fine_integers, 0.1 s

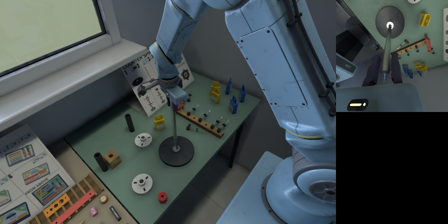R 507 -11 280, 0 1 -100, 96 -29 0, 26. Base. Camera 126 354 738, 54 -49 -69, -73 -68 -8
50680,-1083,28034,-25226,-18645,-69,2581,0,0,0

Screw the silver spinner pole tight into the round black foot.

50762,-504,28034,-20065,-24100,-49,2580,-1,2,0
